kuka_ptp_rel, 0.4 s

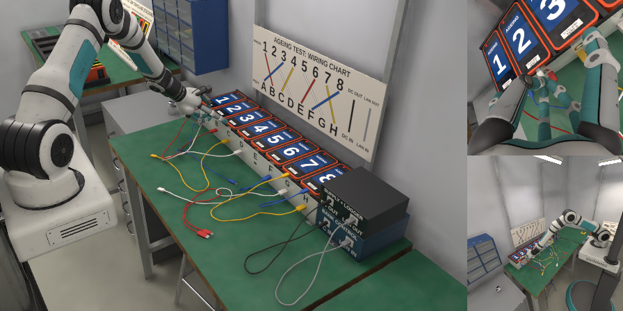R joints -43 52 90 -82 28 -61, 656 401 109, 67 0 -74, -74 7 -67, 0, tips 0 -6 145, 89 -29 145, 7 5 146, -7 6 146, -89 -29 145. Torso joints 737. Base. Camera 29 -805 861, 43 70 -57, 85 -53 -1

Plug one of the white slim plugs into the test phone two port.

PTP_REL {A1 0.08, A2 0.39, A3 -0.49, A4 0.14, A5 -0.03, A6 -0.23}
